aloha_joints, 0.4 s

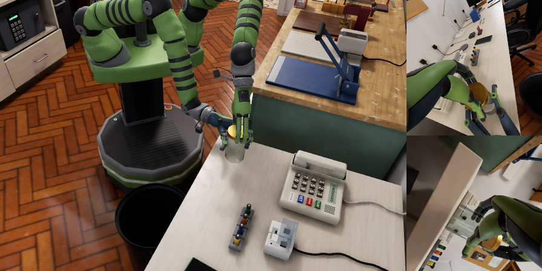R joints -42 73 -23 98 6 -69 -87, 765 103 816, 98 -19 0, 19 98 0, 72, tips 14 -2 145, 23 84 144, 6 85 145. L joints 1 42 17 90 -62 25 37, 753 113 871, 1 -1 -100, -96 27 -1, 70, tips 14 2 145, 23 -83 143, 6 -85 143. Torso joints 371. Camera 1476 -348 1621, -67 31 -68, 39 92 4
[0.025, 0.740, 0.295, 1.562, -1.082, 0.441, 0.652, 0.60, 0.014, 0.002, 0.145, 0.023, -0.083, 0.143, 0.006, -0.085, 0.143, -0.728, 1.280, -0.395, 1.711, 0.113, -1.196, -1.523, 0.61, 0.014, -0.002, 0.145, 0.023, 0.084, 0.144, 0.006, 0.085, 0.145, 0.371]

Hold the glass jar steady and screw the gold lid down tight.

[0.317, 0.867, 0.683, 1.468, -0.886, 0.562, -0.063, 0.47, 0.017, -0.028, 0.149, 0.021, -0.063, 0.140, 0.006, -0.073, 0.141, -0.728, 1.278, -0.395, 1.712, 0.111, -1.195, -1.522, 0.48, 0.015, 0.018, 0.148, 0.021, 0.063, 0.141, 0.006, 0.072, 0.143, 0.371]
